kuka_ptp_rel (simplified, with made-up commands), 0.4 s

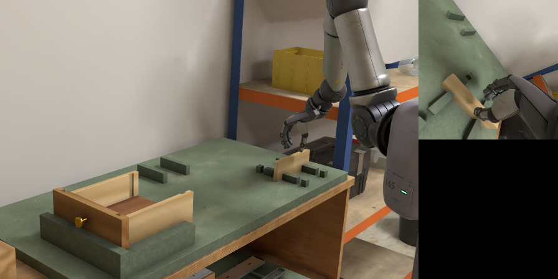R joints 168 16 -99 139 101 -34 -127, 95 -489 109, 0 0 -100, 50 -87 0, 32, tips 12 17 105, 18 62 106, 3 62 106, -10 63 102. Torso joints 655. Base. Camera 884 922 612, -34 -89 -30, -94 34 4

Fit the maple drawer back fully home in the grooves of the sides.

PTP_REL {A1 -7.69, A2 7.82, A3 2.26, A4 0.16, A5 10.61, A6 -8.70, A7 -7.45}
GRIP(15.1)
SET_thumb({thumb_x 0.1, thumb_y 5.6, thumb_z 0.0})
SET_index({index_x 0.0, index_y -7.0, index_z 0.0})
SET_middle({middle_x 0.0, middle_y -7.1, middle_z 0.0})
SET_ring({ring_x 0.0, ring_y -6.1, ring_z 0.0})
